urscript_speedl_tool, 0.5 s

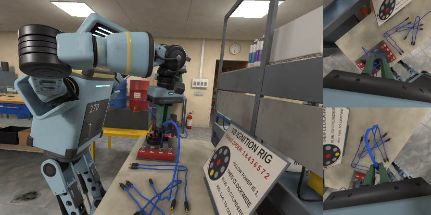R 9 135 506, -7 99 11, -83 1 -56, 13. L 106 11 971, 15 96 -22, -81 0 -59, 21. Base. Camera 455, 1 16 99, 100 -5 0

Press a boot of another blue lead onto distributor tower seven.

speedl(in_tool([0.038, 0.041, -0.229, -0.01, 0.39, -0.52]), a=5) # right
rq_move(254) # right
speedl(in_tool([0.000, 0.000, 0.000, 0.00, 0.00, 0.00]), a=5) # left
rq_move(206) # left
set_base([0.000, 0.000, 0.000])
